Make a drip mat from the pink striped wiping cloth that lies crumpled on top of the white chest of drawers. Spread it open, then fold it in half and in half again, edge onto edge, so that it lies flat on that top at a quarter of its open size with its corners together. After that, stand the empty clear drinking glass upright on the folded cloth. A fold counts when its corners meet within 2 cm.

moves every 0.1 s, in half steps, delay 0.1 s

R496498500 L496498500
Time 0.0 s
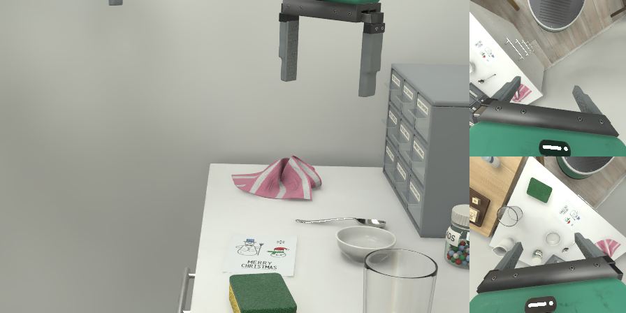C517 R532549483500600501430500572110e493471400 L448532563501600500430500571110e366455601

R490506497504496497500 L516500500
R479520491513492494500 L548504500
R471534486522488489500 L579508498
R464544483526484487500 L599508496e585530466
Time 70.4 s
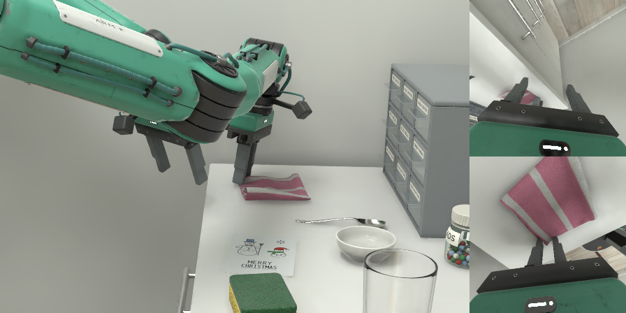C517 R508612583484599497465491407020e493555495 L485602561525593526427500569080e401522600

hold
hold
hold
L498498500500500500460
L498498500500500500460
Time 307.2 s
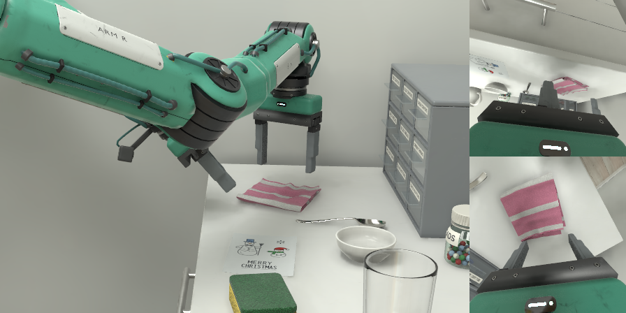C517 R528604580500600499415500552085e492556494 L505603549565576503495500600000e400530601

R496498500500508500460 L498498500
R496498500500516500460
R494498499498526498460
R492498499498532498477e497494510
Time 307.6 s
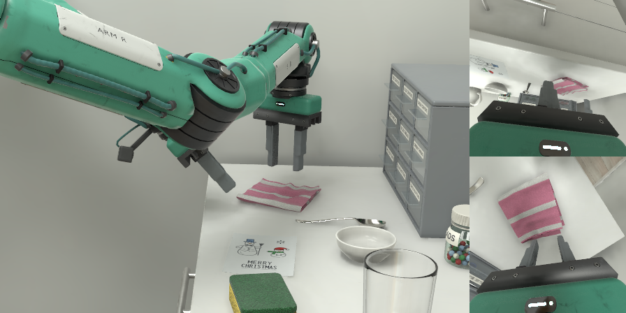C517 R528604580500600499420500560030e492556494 L505603549565576503495500600000e400530601

R492496499498536498500
R494496499498536498500
R492498499498536500500
R492498499498538500500
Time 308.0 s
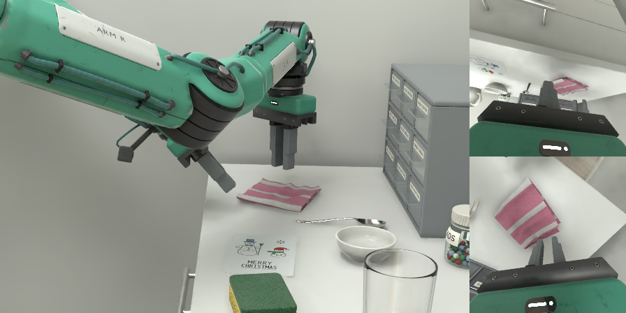C517 R526604580500600497438502579018e491556495 L505603549565576503495500600000e400530601

R492498499498538498500
R490498499496536498500
R492496501496536498500
R492496501498536498500
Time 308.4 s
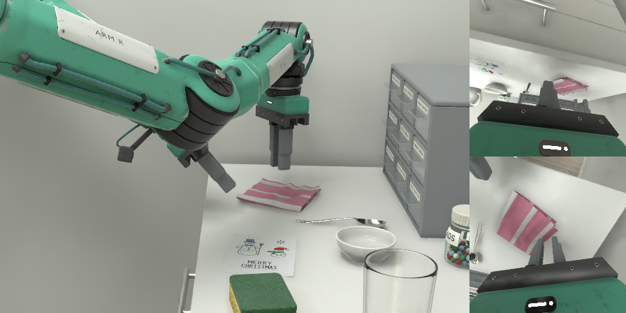C517 R525604580500600495462505593018e490557496 L505603549565576503495500600000e400530601

R492498499498536498500
R492498499498536498500
R492498499498536498500
R492498499498536500500
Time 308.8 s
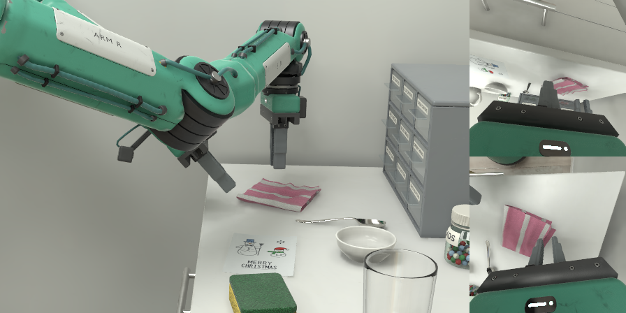C517 R524604580500600494489506599018e488558498 L505603549565576503495500600000e400530601

R492500499498536500500
R492498499498536498500
R492500499498538498500
R494500499498538498500
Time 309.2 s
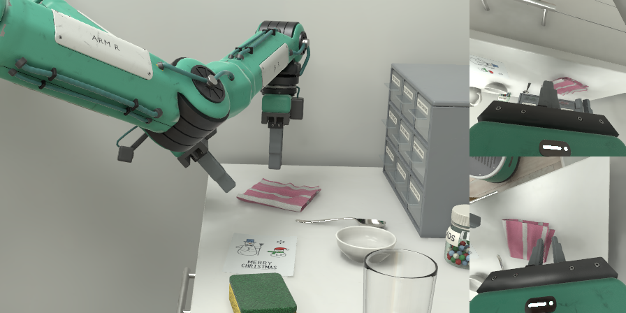C517 R523604580498600492517508598018e487559499 L505603549565576503495500600000e400530601

R492508499498536500500
R492516499498534500500
R494516499498526500500
R496508498498518500500
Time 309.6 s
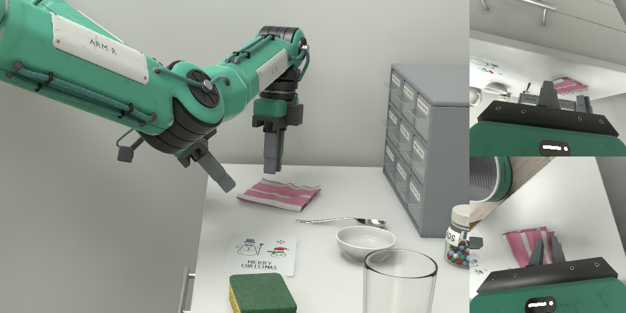C517 R522607580496600491542510590018e485560501 L505603549565576503495500600000e400530601

R496502498
hold
hold
hold
R498502500
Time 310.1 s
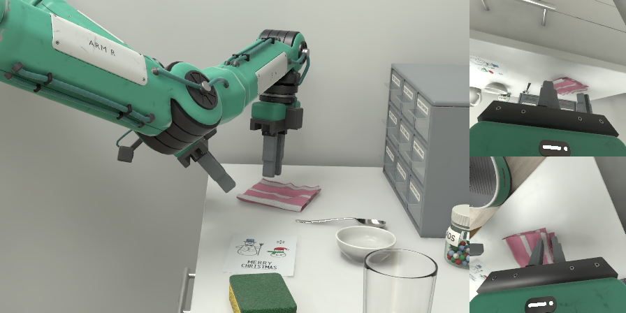C517 R522608580495599491547511588018e484560501 L505603549565576503495500600000e400530601

R496506500
R496510500
R496514501
R496514500
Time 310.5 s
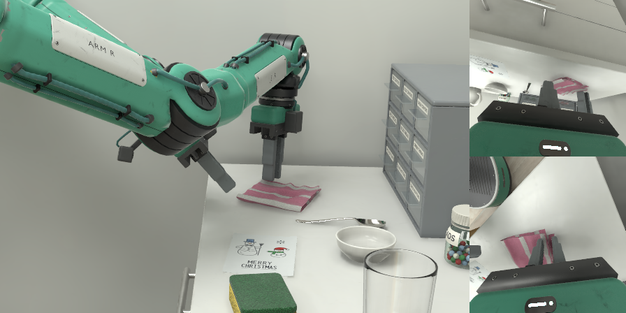C517 R522610580495599491547511588018e484561502 L505603549565576503495500600000e400530601

R496510500e500494502
R496506498
R498504498
hold
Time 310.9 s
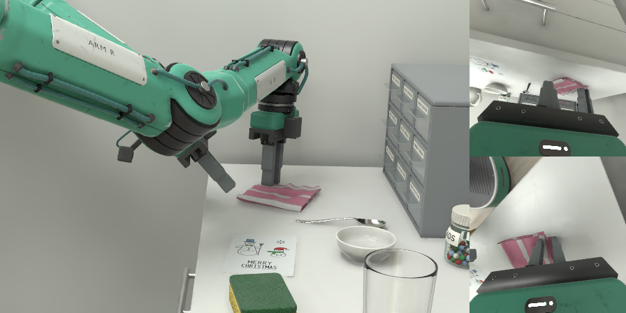C517 R522612581495599491547511588018e484561501 L505603549565576503495500600000e400530601

hold
hold
R498504498496502501500
R498504498494502503500
R498504498494500503500
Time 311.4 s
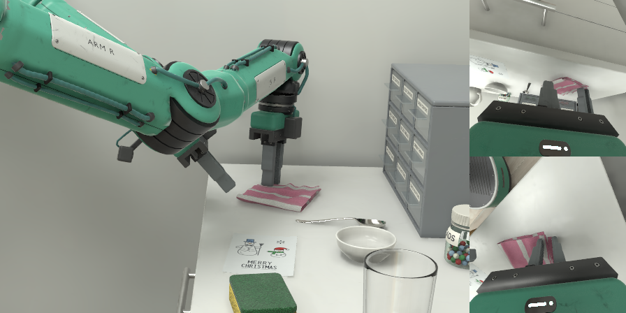C517 R522613581495599490547512587018e484560503 L505603549565576503495500600000e400530601

hold
hold
hold
R498504498498500500491
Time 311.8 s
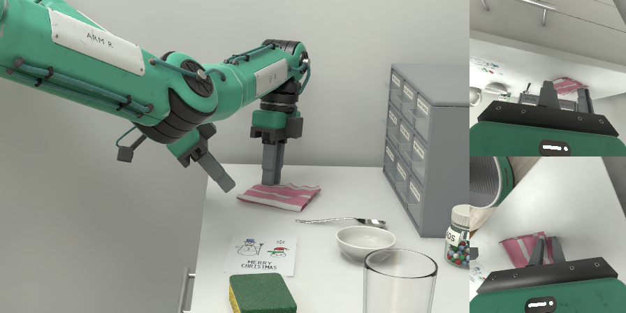C517 R522613581493599487547515587018e483558505 L505603549565576503495500600000e400531601

R498504498496500501500
R498504498496500503500
R496504498496500503500
hold
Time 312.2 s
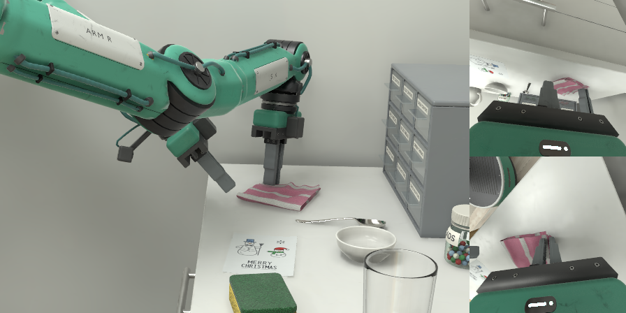C517 R522613581491598484547518587008e482556507 L505603549565576503495500600000e400531601

hold
hold
R499504496498500500495
R499504496496500501500
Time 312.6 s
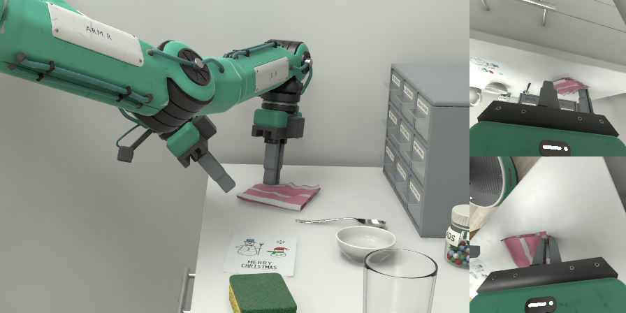C517 R522613581491598483547519586006e482555508 L505603549565576503495500600000e400531601

R497504496494502503500
hold
R497504496498500502500
hold
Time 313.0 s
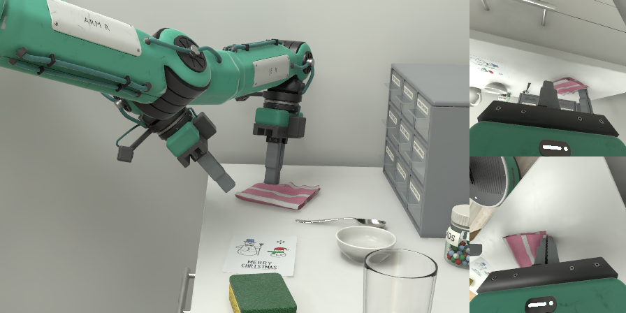C517 R522613581489597480547523586002e480551511 L505603549565576503495500600000e400530601

R497504496498500500500
hold
hold
hold
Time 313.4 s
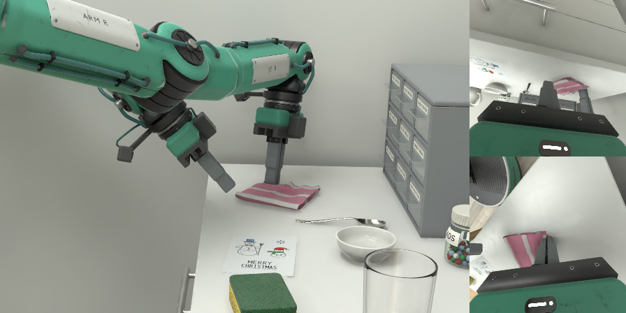C517 R522613581489597479546524585002e480549513 L505603549565576503495500600000e400530601

R497498496502500500500
R497494496504500499500
R496494498
R494494497502500498500
hold
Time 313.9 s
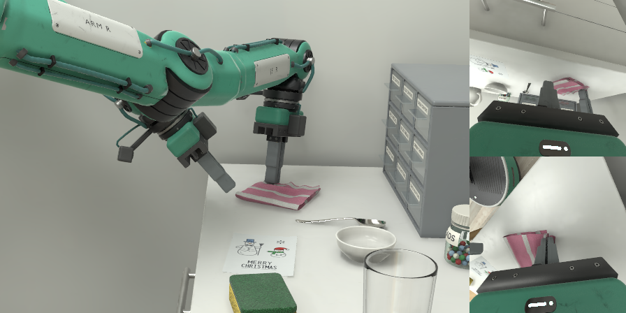C517 R522612581490598481546522586002e481551511 L505603549565576503495500600000e400531601

hold
hold
R496498498502500500511
R496496498504500499500
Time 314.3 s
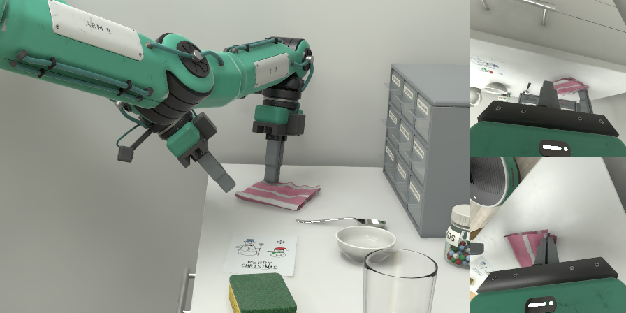C517 R522611581490598481547521586002e481552510 L505603549565576503495500600000e400530601

R497492496506500497500
R499486496506500497500
R502480496506500497500
R502478496509500495500
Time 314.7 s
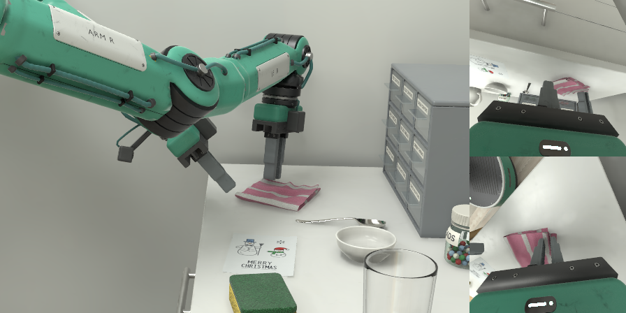C517 R522609581492599485547517587013e483556506 L505603549565576503495500600000e400530601

R505482493509500495500
R507488491
R502492496502500498500
hold
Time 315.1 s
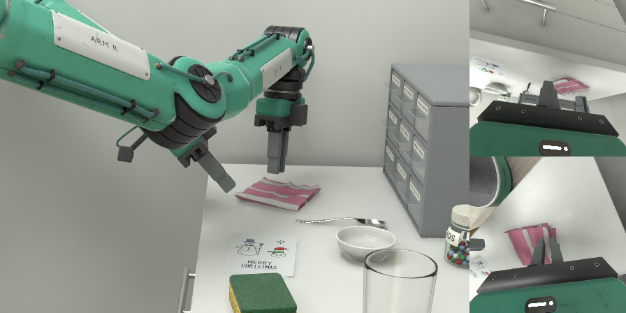C517 R524606579495599490547511587013e486559501 L505603549565576503495500600000e400530601

hold
hold
R497496490502500500511 L487496488
R495492479506500499500 L477494477
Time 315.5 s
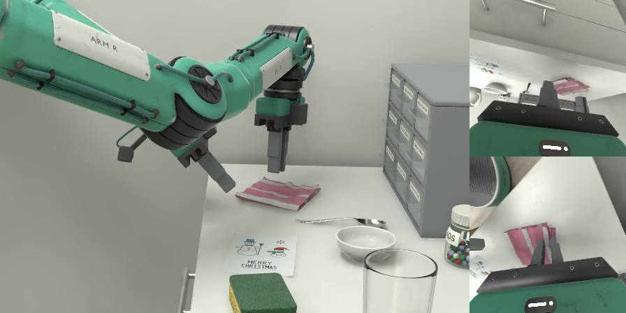C517 R524606580495599491548511587014e486559501 L505603549565576503495500600000e400530601

R492490465509500495500 L462492463
R492490455511500493500 L455490454
R487494446513498494500 L461490461
R481502439513500494500 L469494470
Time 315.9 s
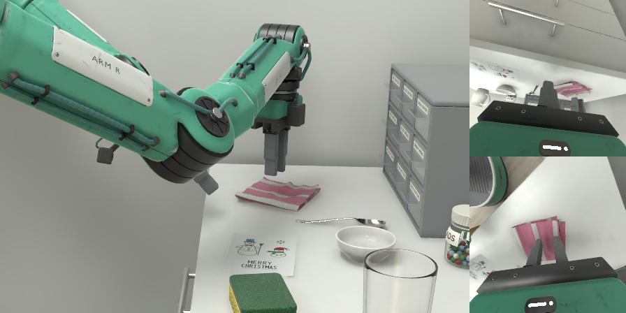C517 R523604571499600498548502588024e489567490 L497602541565576503495500600000e399531601

R478508437511500493500e508546418 L475496477
R479510441511500495500 L478494481
R484508454508500497500 L486494486
R488504470504500499500 L491496491
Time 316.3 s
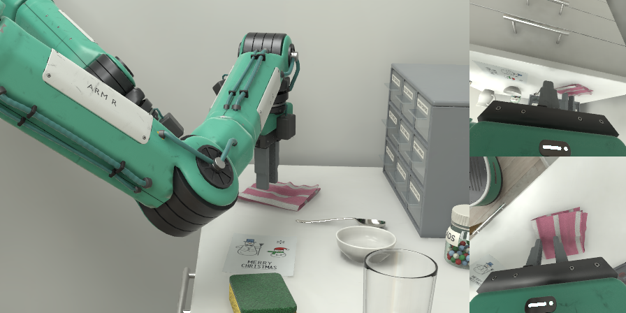C517 R519606558504600507548492588024e490577472 L492601536565576503495500600000e399531601

R492500487
R495498495500500500500
L496498501
L496498500
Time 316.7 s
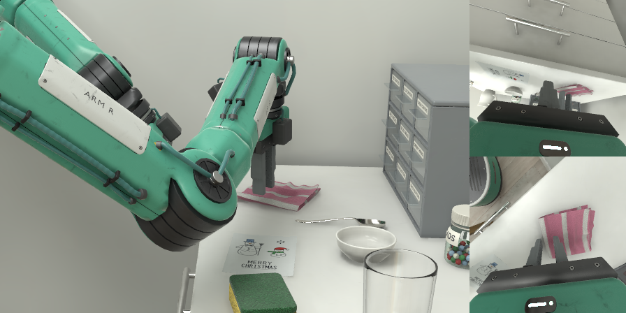C517 R518606556504600508548491587024e490580467 L492601535565576503495500600000e399531601

R498498500500500500497
R498502498
R498508498
R497512496
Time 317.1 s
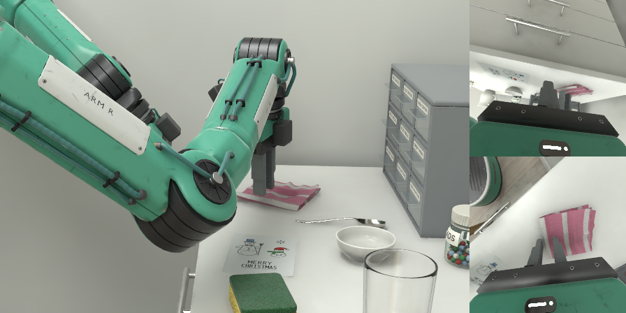C517 R518607555504600508548491587021e490580466 L492601535565576503495500600000e399531601

R497516496
R496516498
R498514500
R498510500
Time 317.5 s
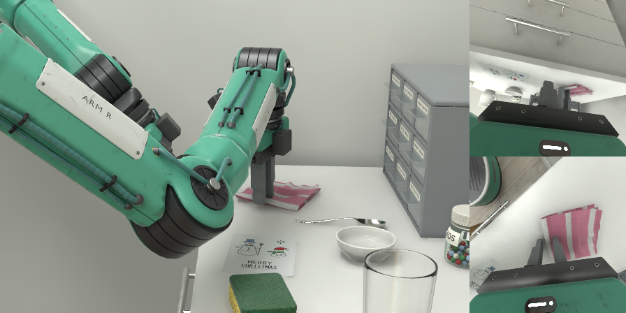C517 R518611555504600508548491587021e489582465 L492601535565576503495500600000e399531601

R496508500
R496506500
R496506500
hold
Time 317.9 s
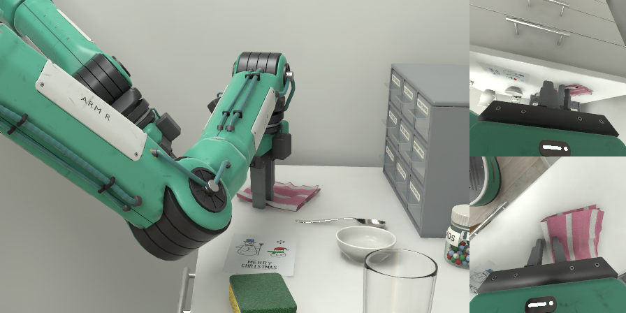C517 R518612555505600509548490587021e488582465 L492601535565576503495500600000e399531601

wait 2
R498504498500500500479
R496504498502500498500
R496504498502500498500
R498504500502500498500
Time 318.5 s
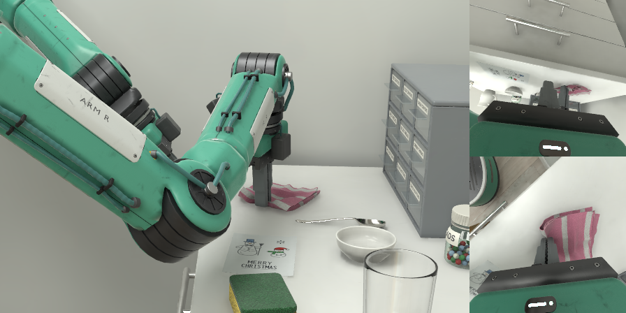C517 R518612555506599510547488587003e488583464 L492601535565576503495500600000e399531601

R498504500502500498500
hold
R498504500502500500500
R498502500
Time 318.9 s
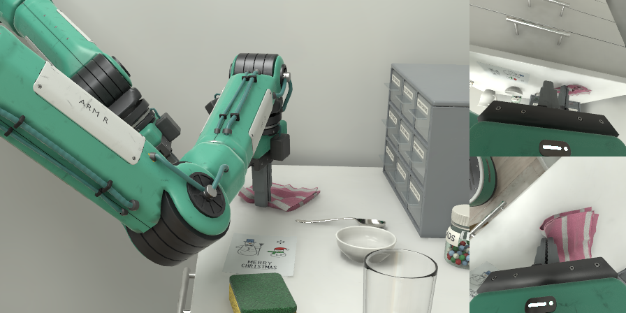C517 R518612555507599512547486587003e488583463 L492601535565576503495500600000e399531601

hold
hold
R496498500498500500500
R498494500
R498488500498500502500
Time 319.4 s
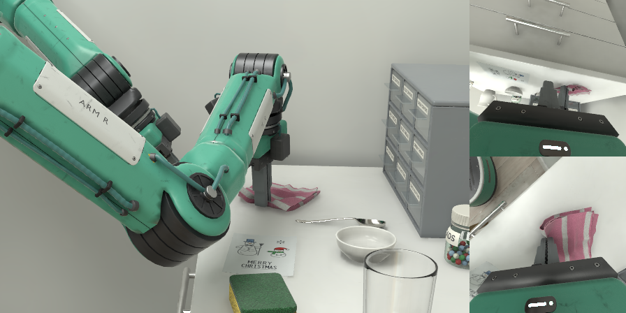C517 R518612555507599512547486587003e488583463 L492601535565576503495500600000e399531601

R496482500498500502500
R496474500498500502500
R496468500496500501500
R496464498496500501500
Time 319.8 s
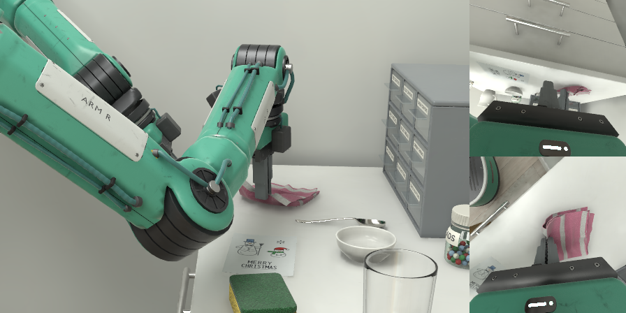C517 R518608554505599510547489587003e489582464 L492601535565576503495500600000e399531601

R496464498496500501500
R498472498e513480508
R498482500e516480502
R498490500e510486501
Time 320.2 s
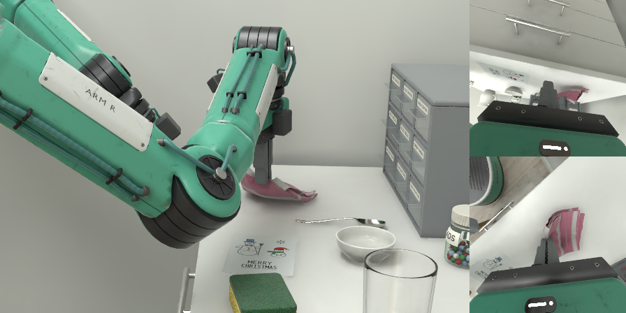C517 R518602554504600508547491588003e491579466 L492601535565576503495500600000e399531601

hold
hold
hold
hold
R497488496498500500500
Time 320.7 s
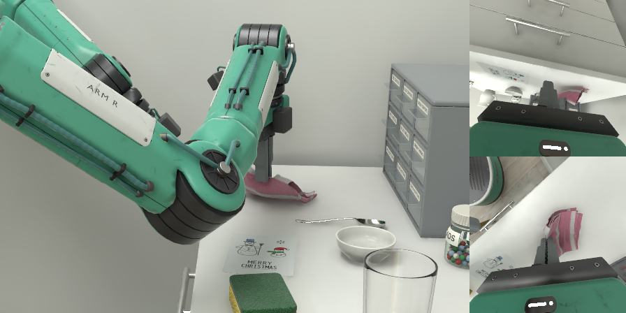C517 R518601554504600508547491588003e492577465 L492601535565576503495500600000e399531601

R495478493e514482500
R493466491498500502500e525470493
R493458489e529462492
R491456489498500502500e529460494
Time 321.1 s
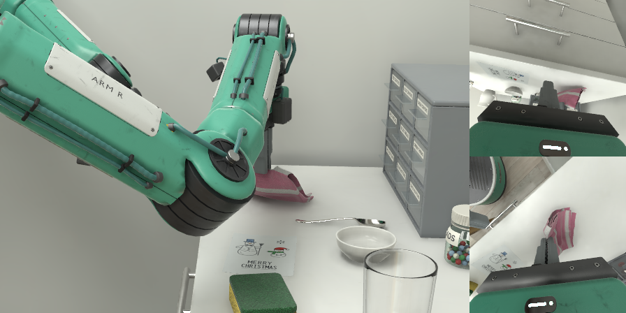C517 R517596553504600506547493588003e495574464 L492601535565576503495500600000e399531601

R492456487496502503500e527460493
R490460485496502503500e527460493
R490462485496500503500e525460493
R490464485494500503500e523458493
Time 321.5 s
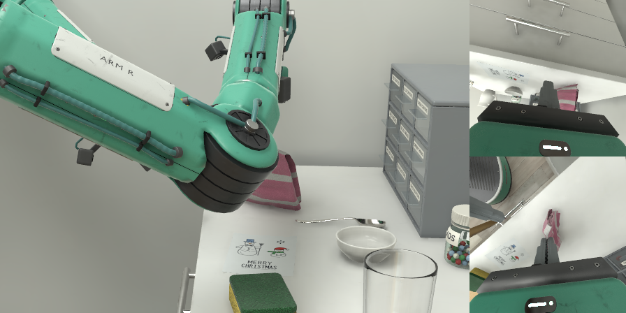C517 R515588550502600504548496588003e501566462 L492601535565576503495500600000e399531601

R490466485e521460495
R492474487496500501500e515468494
R493482491e510478499
R495490495498500502500e506488501
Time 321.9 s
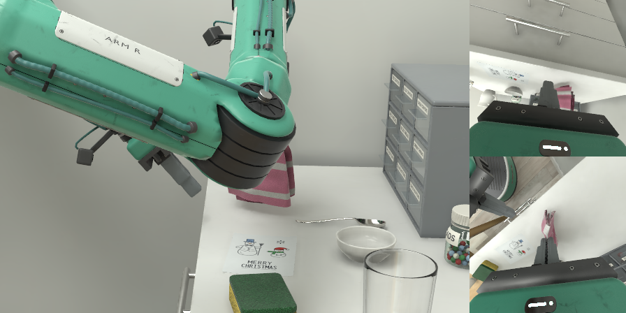C517 R514582547500600500548500588003e506558460 L492601535565576503495500600000e399531601

hold
R498496500
hold
hold
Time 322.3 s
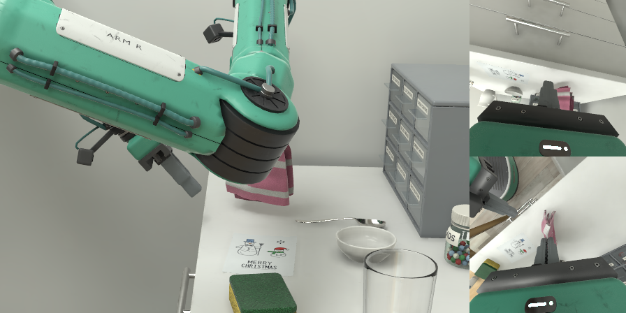C517 R514581547500600500548500588003e506556459 L492601535565576503495500600000e399531601

hold
hold
hold
hold
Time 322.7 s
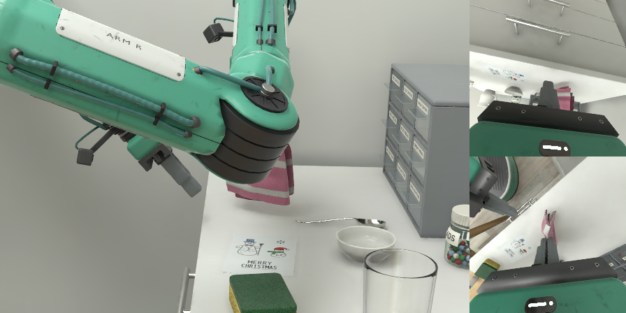C517 R514581547500600500548500588003e506556459 L492601535565576503495500600000e399531601

hold
hold
hold
hold
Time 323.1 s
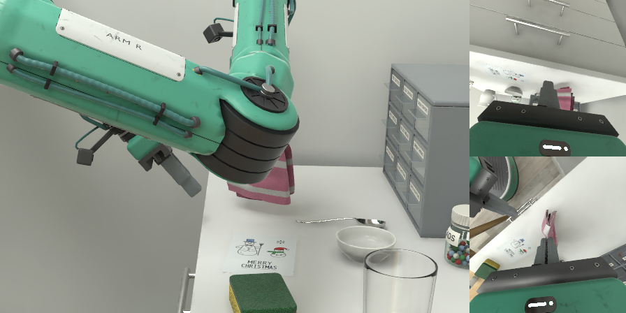C517 R514581547500600500548500588003e506556459 L492601535565576503495500600000e399531601

hold
hold
hold
hold
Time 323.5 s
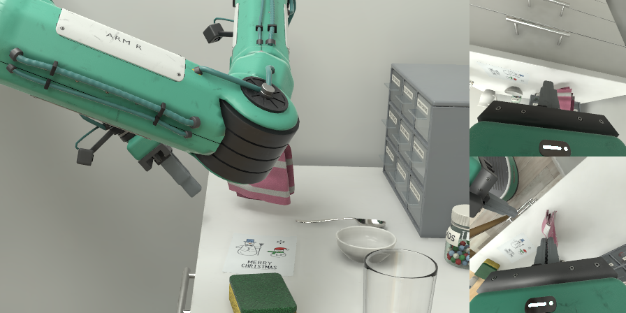C517 R514581547500600500548500588003e506556459 L492601535565576503495500600000e399531601

hold
hold
hold
hold
hold
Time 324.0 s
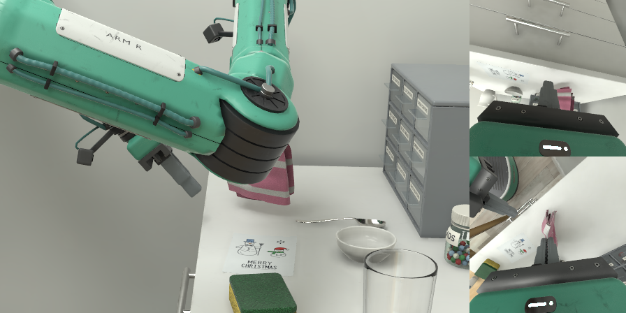C517 R514581547500600500548500588003e506556459 L492601535565576503495500600000e399531601

R496500500494500503500
R496500498487500506500e503480521
R494500497479500509500e506466529
R494500497474500513500e505462539
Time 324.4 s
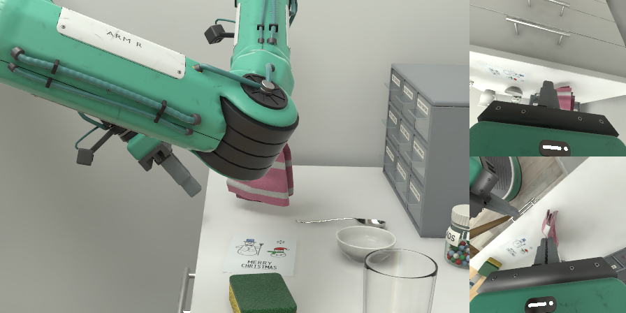C517 R514582546497600495547506588003e507554461 L492601535565576503495500600000e399531601

R494502497472500517500e507452541
R495500495472500517500e511434540
R495498495472502515500e509428541
R495498495472502515500e502432549
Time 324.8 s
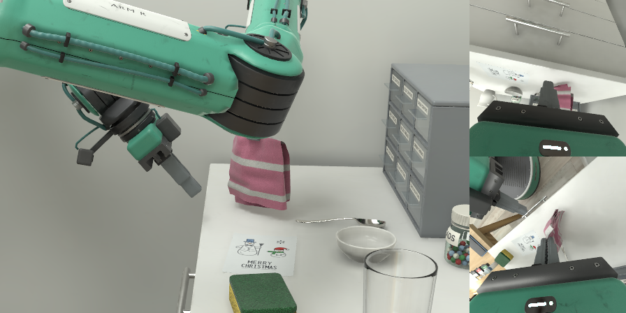C517 R513583546486596475545529584003e509543468 L492601535565576503495500600000e399531601

R497498496470500514500e495432556
R496498498472500515500e489436559
R496496498472500515500e481436568
R496496498472502515500e473436573
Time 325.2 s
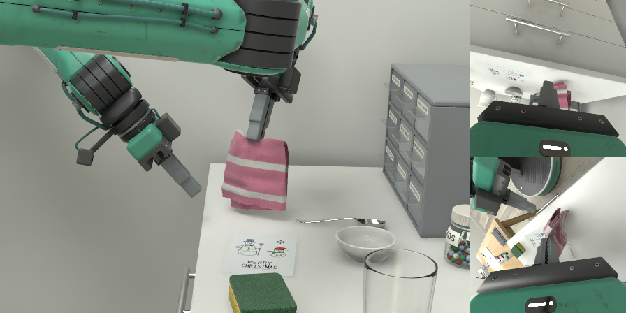C517 R512583545476586455540552576003e508529478 L492601535565576503495500600000e399531601

R496494498479502509500e474456561
R496494498487500506500e478470546 Le500500500
R498498498494500503500
hold
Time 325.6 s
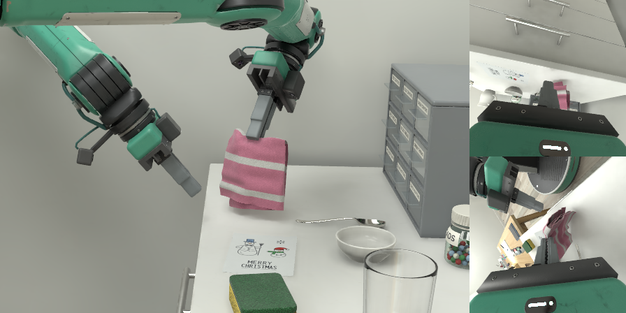C517 R512583545468575442536566566003e504518490 L492601535565576503495500600000e399531601

hold
hold
hold
hold
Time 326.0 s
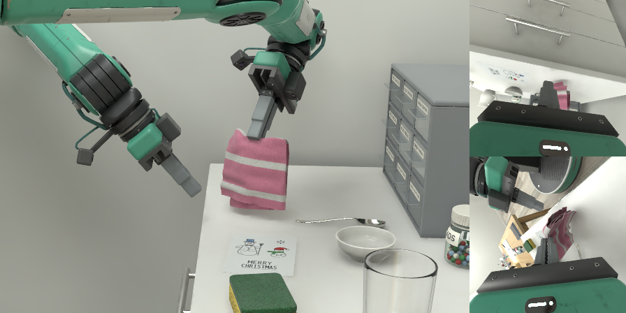C517 R512583545468574441535567565003e504517491 L492601535565576503495500600000e399531601

hold
hold
hold
hold
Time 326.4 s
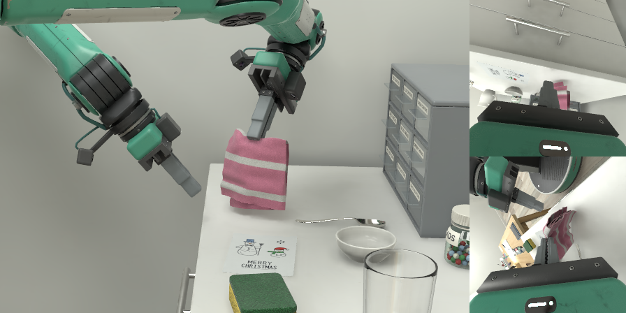C517 R512583545468574441535567565003e504517491 L492601535565576503495500600000e399531601

hold
hold
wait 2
R501496506506500497500e497486506 Le500502500
R506494515515500492500e498472500
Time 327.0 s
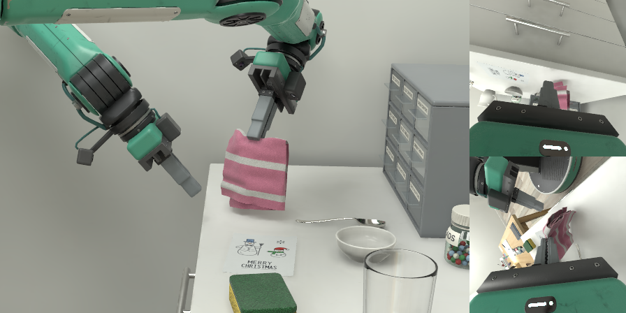C517 R512583545468574441535567565003e504517491 L492601535565576503495500600000e399531601

R511492524524500487500e503470492
R514492530530500484500
R518490534532500482500
R520490535532500482500
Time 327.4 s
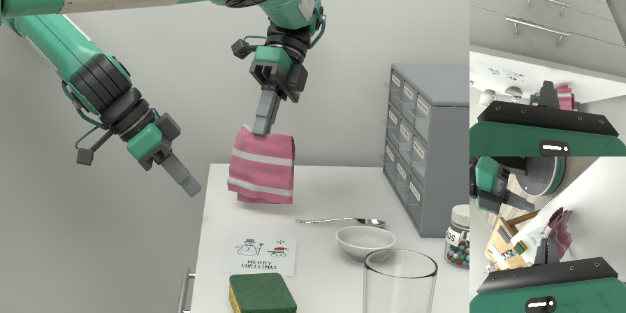C517 R514582550475585454541552575003e505511488 L492601535565576503495500600000e399531601

R518492534535500480500
R518492536535500480500
R521494541534498482500
R525498545534498482500
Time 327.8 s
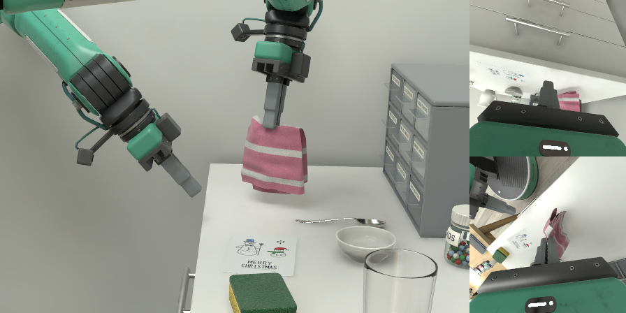C517 R519581558488597477546526585003e508507481 L492601535565576503495500600000e399531601

R526502550535500480500
R526504550533500480500
R526504550532500482500
R525506545532500482500
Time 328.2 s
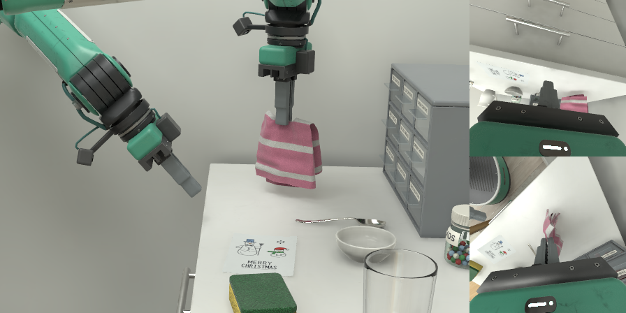C517 R525581568501600502548498588003e509507477 L492601535565576503495500600000e399531601

R516516530532500482500
R506526513528500485500
R495532493519500490500
R488534482513500494500
